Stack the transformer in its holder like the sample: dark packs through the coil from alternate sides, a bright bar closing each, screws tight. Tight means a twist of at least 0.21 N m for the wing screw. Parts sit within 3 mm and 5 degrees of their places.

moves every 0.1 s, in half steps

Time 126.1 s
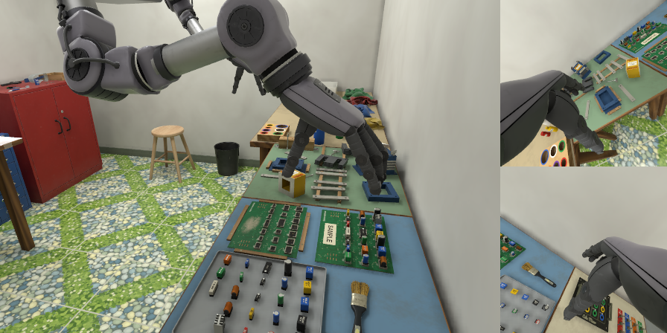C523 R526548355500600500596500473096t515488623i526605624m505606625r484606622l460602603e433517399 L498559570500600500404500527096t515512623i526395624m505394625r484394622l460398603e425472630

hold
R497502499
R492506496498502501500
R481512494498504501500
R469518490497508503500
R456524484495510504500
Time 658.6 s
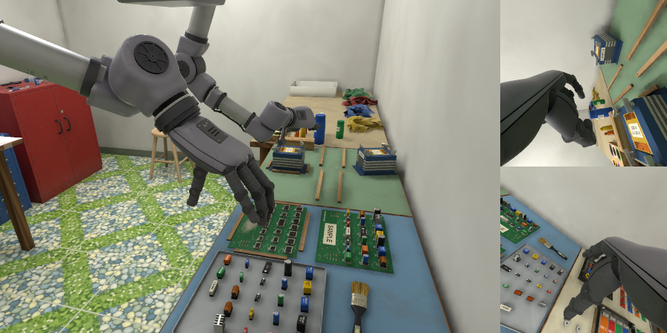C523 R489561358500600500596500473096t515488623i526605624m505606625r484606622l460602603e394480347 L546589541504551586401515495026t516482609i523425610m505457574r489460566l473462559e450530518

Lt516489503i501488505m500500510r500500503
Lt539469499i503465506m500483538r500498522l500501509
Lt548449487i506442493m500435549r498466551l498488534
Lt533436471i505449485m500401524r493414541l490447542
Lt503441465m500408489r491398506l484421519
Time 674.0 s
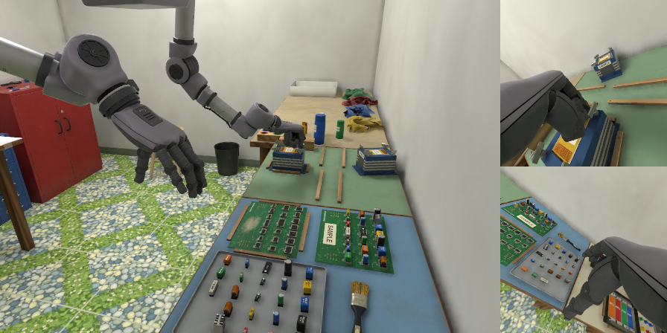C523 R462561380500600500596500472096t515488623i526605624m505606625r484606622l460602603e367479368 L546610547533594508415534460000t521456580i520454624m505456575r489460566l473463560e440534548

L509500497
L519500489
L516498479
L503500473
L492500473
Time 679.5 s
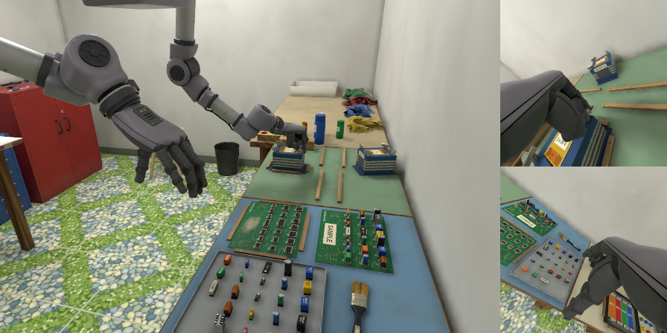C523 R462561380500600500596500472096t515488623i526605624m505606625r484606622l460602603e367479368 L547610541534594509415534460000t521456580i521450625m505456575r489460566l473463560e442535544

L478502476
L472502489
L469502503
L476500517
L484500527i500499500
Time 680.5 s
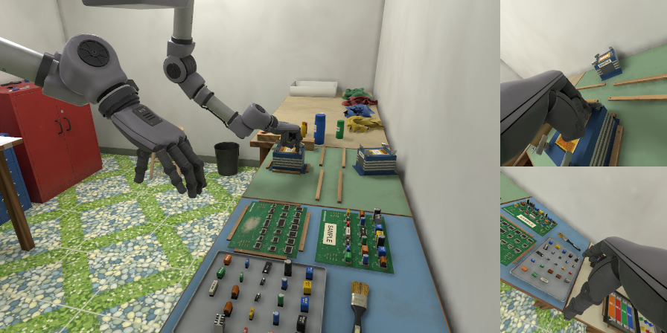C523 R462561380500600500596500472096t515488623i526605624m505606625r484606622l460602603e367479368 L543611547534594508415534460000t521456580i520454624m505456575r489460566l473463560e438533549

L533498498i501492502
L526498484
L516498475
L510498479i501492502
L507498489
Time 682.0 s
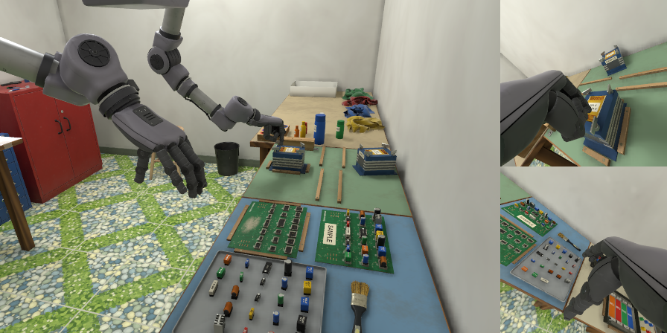C523 R462561380500600500596500472096t515488623i526605624m505606625r484606622l460602603e367479368 L525605552533594508415534460000t521456580i520452624m505456575r489460566l473463560e424526555

L461524510
L489528504
L502518499
hold
hold
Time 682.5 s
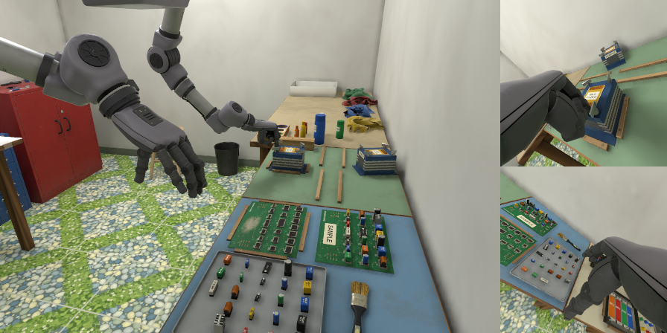C523 R462561380500600500596500472096t515488623i526605624m505606625r484606622l460602603e367479368 L522610553533594508415534460000t521456580i520452624m505456575r489460566l473463560e423525557

L500500500
L502500499
L512500498
L523500492
L519500482
L506500476
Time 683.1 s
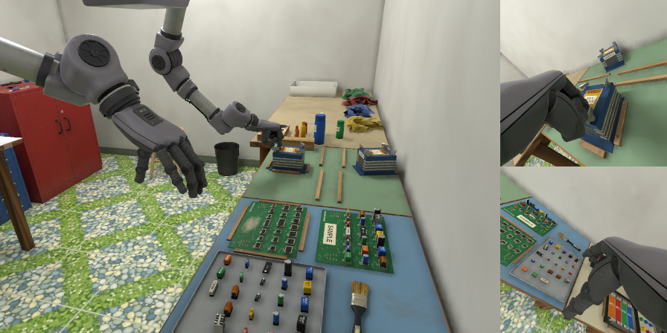C523 R462561380500600500596500472096t515488623i526605624m505606625r484606622l460602603e367479368 L525610551533594508415534460000t521456580i520452624m505456575r489460566l473463560e425527555

L497500474i500497501
L492500473
L485500476i500498501
L477500483i500501500
L471500496i500502499
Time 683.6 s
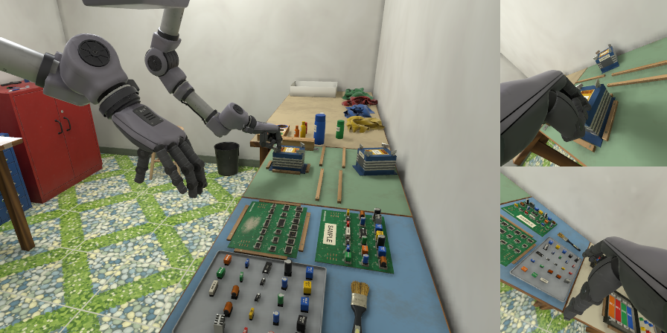C523 R462561379500600500596500472096t515488623i526605624m505606625r484606622l460602603e367479368 L522610544533594508415534460000t521456580i521446627m505456575r489460566l473463560e422527550

L472500510i500505498
L480500522i500505498
L493500526i500502500
L501500527i500501500
L507500525i500501500
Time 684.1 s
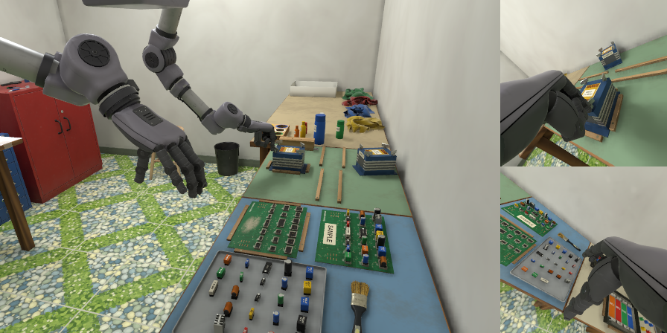C523 R462561380500600500596500472096t515488623i526605624m505606625r484606622l460602603e367479368 L518610550533594508415534460000t521456580i520454624m505456575r489460566l473463560e420524555

L515500524i500501500
L523500521
L529500509i500496502
L532500495
L525498480i501494502
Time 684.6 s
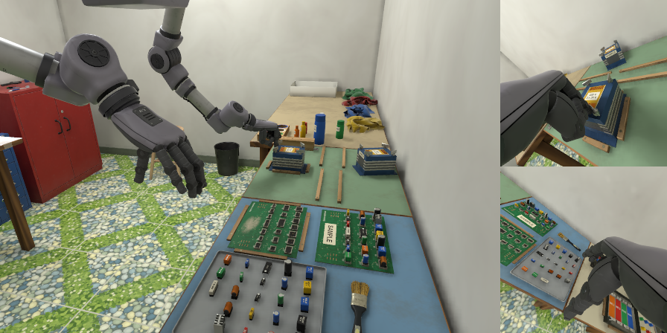C523 R462561380500600500596500472096t515488623i526605624m505606625r484606622l460602603e367479368 L524610553533594508415533460000t521456580i520455624m505456575r489460566l473463560e424526557

L515498471
L504500469i500495502
L497500469i500495502
L485500471
L479500478
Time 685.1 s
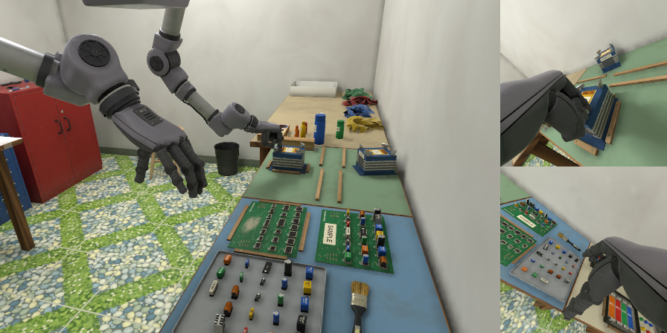C523 R462561380500600500596500472096t515488623i526605624m505606625r484606622l460602603e367479368 L525610547533594508415534460000t521456580i521448626m505456575r489460566l473463560e423527551

L473500491i500501500
L470500505i500505498
L475502518i499506498
L486500526
L496500529i500502499
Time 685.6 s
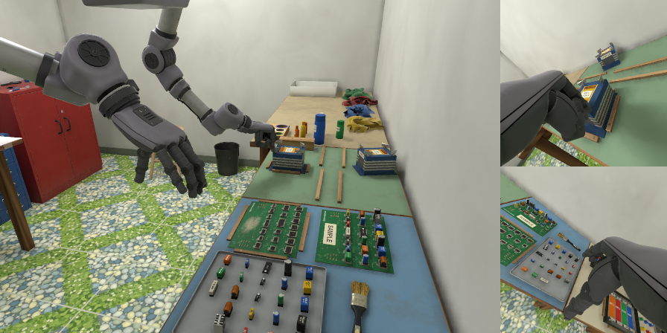C523 R462561379500600500596500472096t515488623i526605624m505606625r484606622l460602603e367479368 L518610547533594508415534460000t521456580i520453625m505456575r489460566l473463560e420525553

L502500529
L512500527i500499500
L521500522i500499501
L528500511i500496502
L530500500
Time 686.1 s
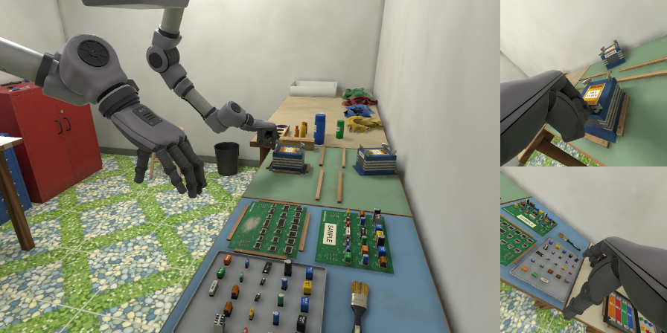C523 R462561380500600500596500472096t515488623i526605624m505606625r484606622l460602603e367479368 L521610553533594508415533460000t521456580i520458622m505456575r489460566l473463560e423525557

L529498485
L518498474
L505498468i500496501
L499498468i500496502
L491500469i500496501
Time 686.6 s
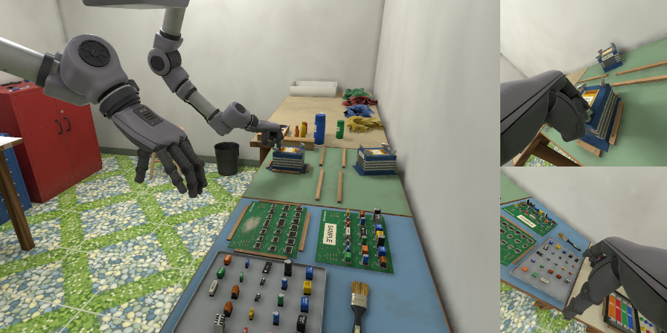C523 R462561380500600500596500472096t515488623i526605624m505606625r484606622l460602603e367479368 L525610548533594508415534460000t521456580i520452625m505456575r489460566l473463560e424527552

L482500475i500498501
L472500489i500499500
L468502501i500502500
L474502516
L479500531i500505499
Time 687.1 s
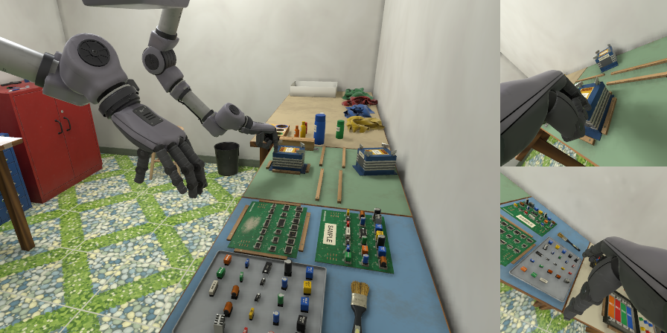C523 R462561379500600500596500472096t515488623i526605624m505606625r484606622l460602603e367479368 L519610544534594507415534460000t521456580i521449626m505456575r489460566l473463560e420525551

L491500539i500502499
L505500537i500502499
L514500527i500501500
L517500524
L525500516i500496502
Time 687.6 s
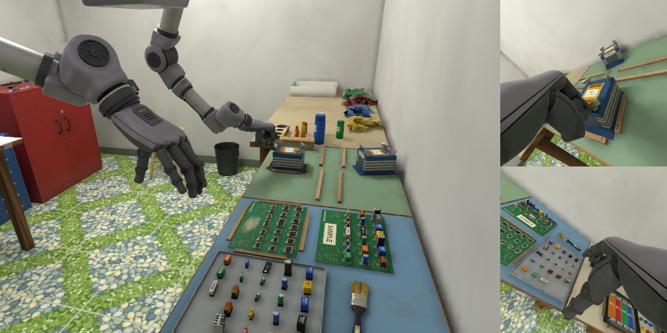C523 R462561380500600500596500472096t515488623i526605624m505606625r484606622l460602603e367479368 L520610552533594508415533460000t521456580i520457623m505456575r489460566l473463560e422524557

L531498504
L529498487i500496502
L521500475i500496502
L510500469i500495502
L502500470i500496502
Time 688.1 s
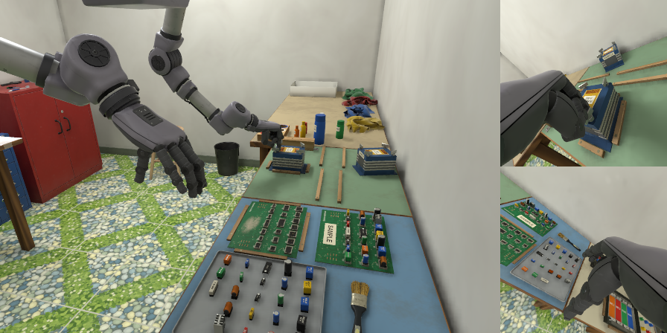C523 R462561380500600500596500472096t515488623i526605624m505606625r484606622l460602603e367479368 L525610550533594508415534460000t521456580i520452625m505456575r489460566l473463560e425527554

L492500471
L483500476
L473500484i500501500
L468500495i500502499
L472500510i500503499
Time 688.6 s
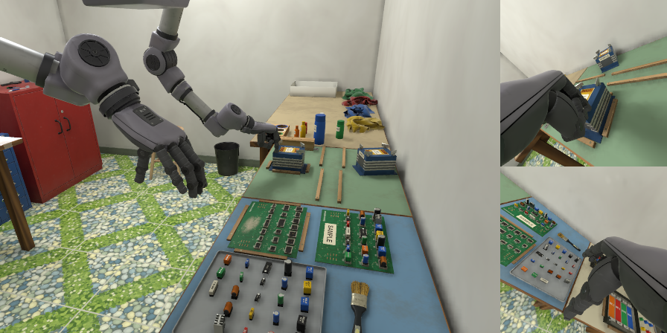C523 R462561379500600500596500472096t515488623i526605624m505606625r484606622l460602603e367479368 L520610545533594508415534460000t521456580i521448626m505456575r489460566l473463560e421526550

L481500524i500505498
L493500528i499507498
L500500530
L507500530i500502499
L516500526i500499500
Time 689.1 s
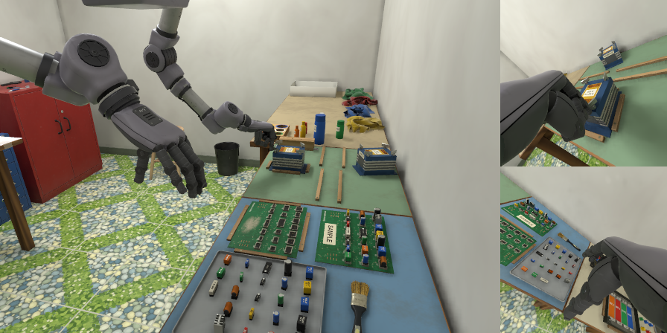C523 R462561379500600500596500472096t515488623i526605624m505606625r484606622l460602603e367479368 L518610551533594508415533460000t521456580i520458623m505456575r489460566l473463560e420524556

L527500516i500498501
L530500506
L525500493i500495502
L520498480i500494502
L512498481i500495502
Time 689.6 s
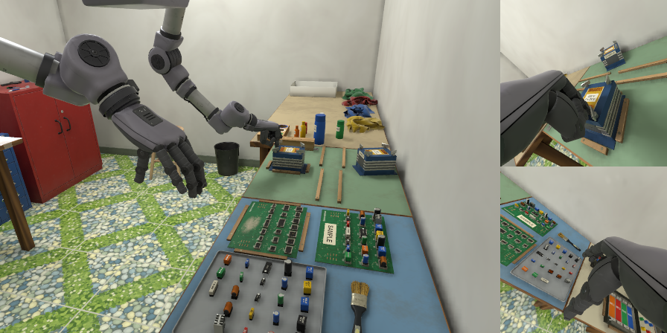C523 R462561380500600500596500472096t515488623i526605624m505606625r484606622l460602603e367479368 L524610552533594508415533460000t521456580i520456623m505456575r489460566l473463560e424526556

hold
Li500495502
L502500495i500496501
L501498497
L501482508
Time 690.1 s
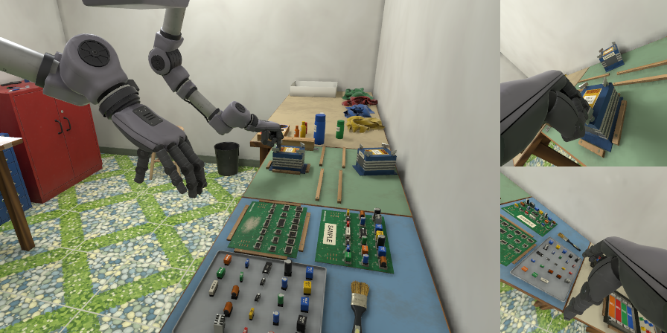C523 R462561380500600500596500472096t515488623i526605624m505606625r484606622l460602603e367479368 L525610551533594508415534460000t521456580i520452625m505456575r489460566l473463560e424527555

L500466523i500497501
L501472555i500497501
L504488580502500499500i500499500
L505502583i500501500
L504512569
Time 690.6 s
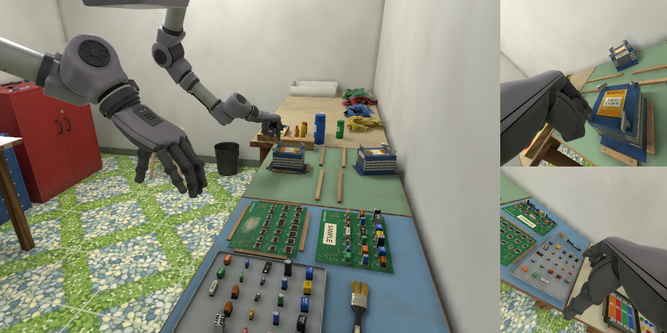C523 R462561380500600500596500472096t515488623i526605624m505606625r484606622l460602603e367479368 L526605566533594508415534460000t521456580i520454624m505456575r489460566l473463560e426521568

L502524540
L498532513
L499524498
hold
hold
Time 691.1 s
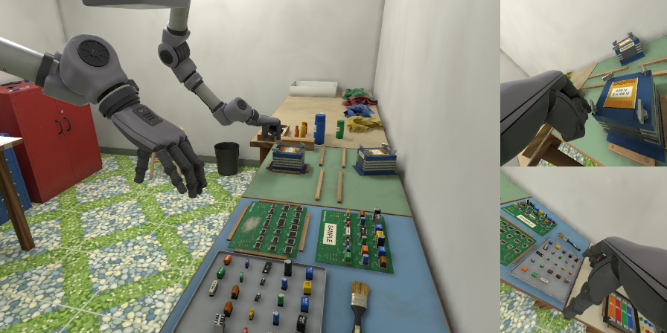C523 R462561380500600500596500472096t515488623i526605624m505606625r484606622l460602603e367479368 L526610571534594508415534460000t521456580i520453625m505456575r489460566l473463560e430521571

hold
L513500502
L526500501
L524500489
L513500476
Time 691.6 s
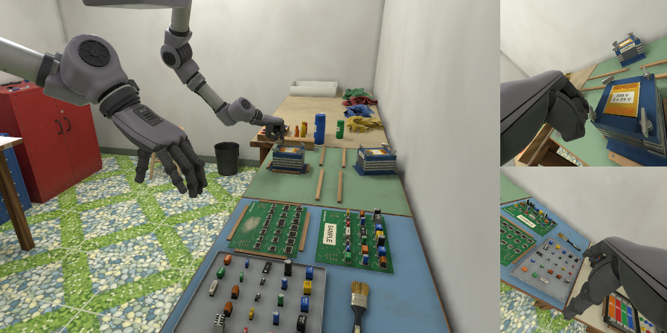C523 R463561380500600500596500472096t515488623i526605624m505606625r484606622l460602603e367479368 L530610571534594508415534460000t521456580i520453625m505456575r489460566l473463560e432523570

L502500471
L497498474
L487500477
L480500480
L474500488
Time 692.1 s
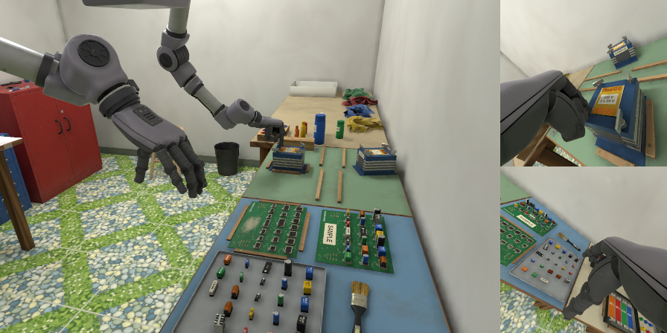C523 R462561380500600500596500472096t515488623i526605624m505606625r484606622l460602603e367479368 L528610564534594509415534460000t521456580i520453625m505456575r489460566l473463560e429524565

L473500501
L478500516
L486500526
L497500527
L505500526
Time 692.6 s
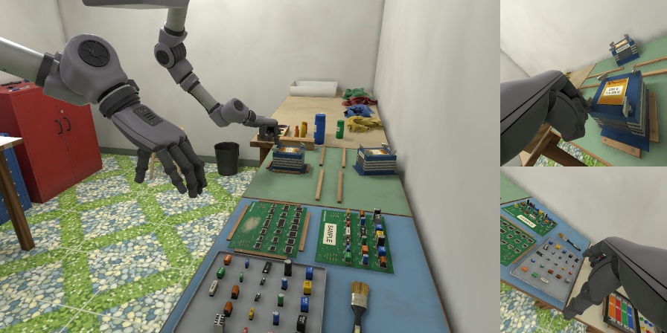C523 R462561380500600500596500472096t515488623i526605624m505606625r484606622l460602603e367479368 L523610568534594508415534460000t521456580i520453625m505456575r489460566l473463560e427522569

L511500526
L518500521
L525500510
L529500498
L522500485
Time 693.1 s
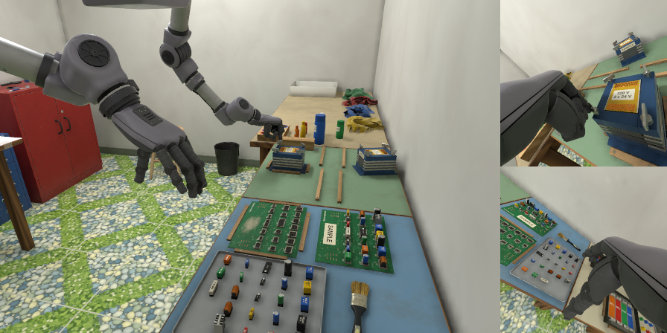C523 R462561380500600500596500472096t515488623i526605624m505606625r484606622l460602603e367479368 L529610571534594508415534460000t521456580i520453625m505456575r489460566l473463560e431522571

L513500476
L504500482
hold
hold
hold
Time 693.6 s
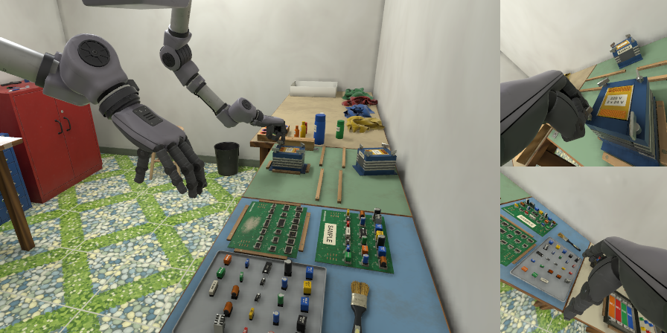C523 R462561380500600500596500472096t515488623i526605624m505606625r484606622l460602603e367479368 L530610568534594509415534460000t521456580i520453625m505456575r489460566l473463560e432524568

hold
L499488509
L497474514500502500500
L489470504
L481478488
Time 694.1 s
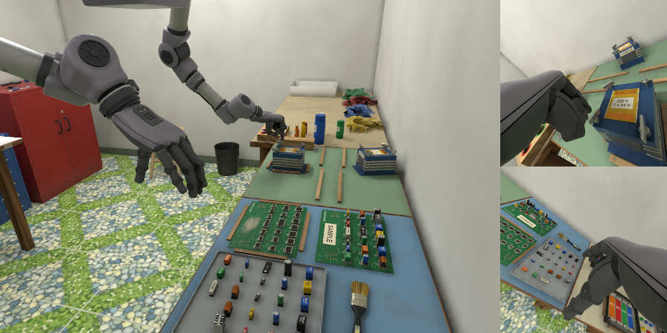C523 R462561380500600500596500472096t515488623i526605624m505606625r484606622l460602603e367479368 L529606570534594508414534461000t521456580i520453625m505456575r489460566l473463560e429521571

L481494483
L490508491
L497508499
L503506501i500501500
L502506506
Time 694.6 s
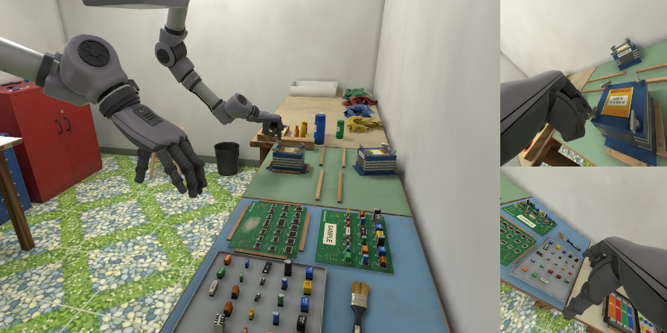C523 R462561380500600500596500472096t515488623i526605624m505606625r484606622l460602603e367479368 L527606568534594508415534461000t521456580i520453624m505456575r489460566l473463560e427521570

L502508506
L503508503i500499501
L502510499
L498510501i500497501
L492512503i500498501
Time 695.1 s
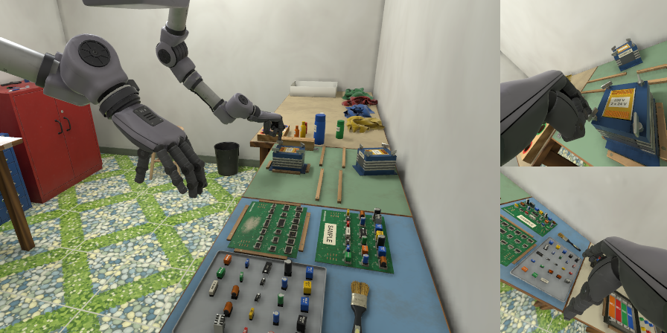C523 R462561380500600500596500472096t515488623i526605624m505606625r484606622l460602603e367479368 L528606568534594508415535461000t521456580i520456623m505456575r489460566l473463560e428521570

L494512500
Li500498501
L497510499i500496501
hold
hold
Li500496502
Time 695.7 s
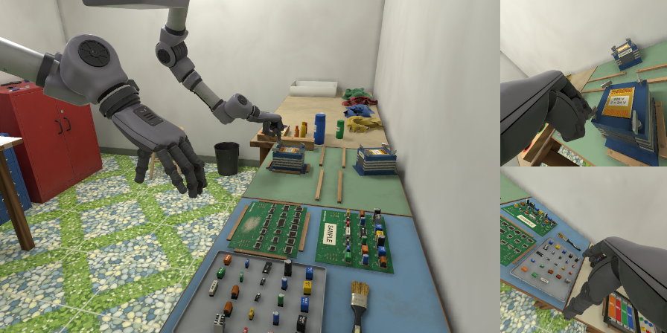C523 R462561380500600500596500472096t515488623i526605624m505606625r484606622l460602603e367479368 L527606568534594508415535461000t521456580i520454624m505456575r489460566l473463560e427521570

Li500497501
L497504497i500495502
L495500493i500497501
L493500488
L493504486i500499500
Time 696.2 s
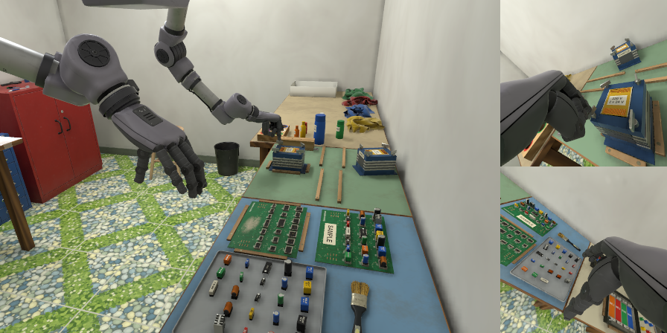C523 R462561380500600500596500472096t515488623i526605624m505606625r484606622l460602603e367479368 L526606567534594508414534461000t521456580i520452625m505456575r489460566l473463560e426521569

L493510492
L497516497
L501516502
L500516506
L502516510
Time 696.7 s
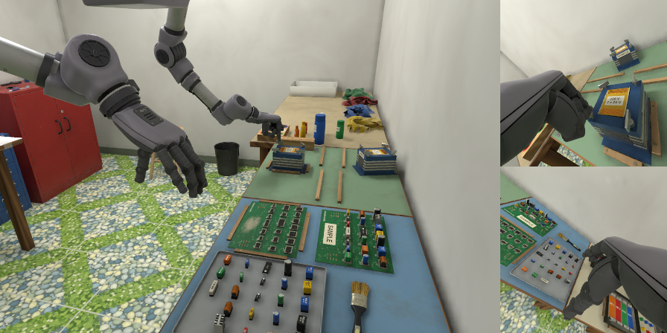C523 R462561380500600500596500472096t515488623i526605624m505606625r484606622l460602603e367479368 L526606566535593508415535461000t521456580i520453624m505456575r489460566l473463560e426521568

L504516511
L501518508
L498520507i500497501
L498522507
L496524506
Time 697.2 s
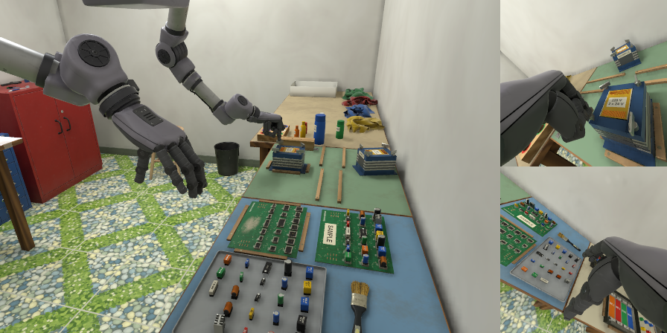C523 R462561380500600500596500472096t515488623i526605624m505606625r484606622l460602603e367479368 L528606567535593508415535461000t521457580i520456623m505456575r489460566l473463560e428521569

hold
hold
L493514505i500494502
L492504503
L494494502i501493502
L496488499i501493502
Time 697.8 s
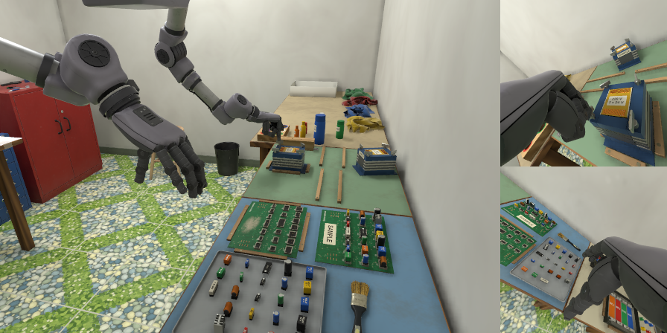C523 R462561380500600500596500472096t515488623i526605624m505606625r484606622l460602603e367479368 L526605567534594508414534461000t521456580i520454624m505456575r489460566l473463560e427521570

L499488498i500496501
Li500498501
L500500500i500499500
Li500499500
L500500500i500501500
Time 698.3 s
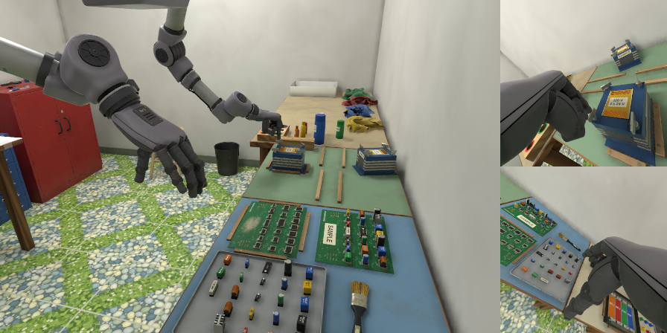C523 R462561380500600500596500472096t515488623i526605624m505606625r484606622l460602603e367479368 L526604567534594508414534461000t521456580i520454624m505456575r489460566l473463560e426520570

L500490500i500498501
L500482500i500498501
L500488500i500499500
hold
hold
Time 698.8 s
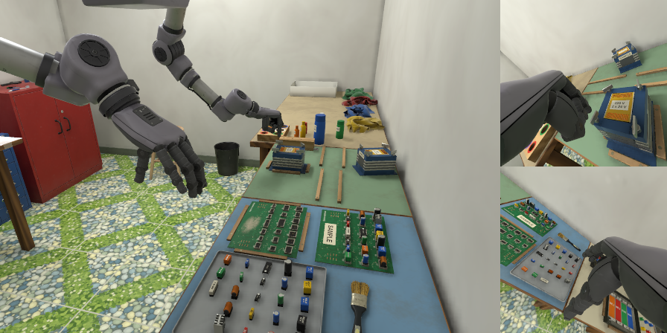C523 R462561380500600500596500472096t515488623i526605624m505606625r484606622l460602603e367479368 L526601567534594508414534461000t521456580i520453624m505456575r489460566l473463560e425519570

Li500501500
Li500501500
Lt500500502i500497501
Lt499501516i502483504
Lt497518538i503466505
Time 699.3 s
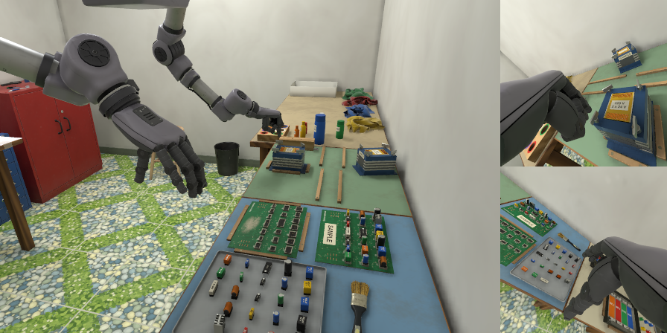C523 R462561380500600500596500472096t515488623i526605624m505606625r484606622l460602603e367479368 L526602567534594508414534461000t521456584i521450625m505456575r489460566l473463560e425520570

Lt495546541i505449501
Lt495551527i504460498
hold
Lt499518498i501488497
Lt500508498
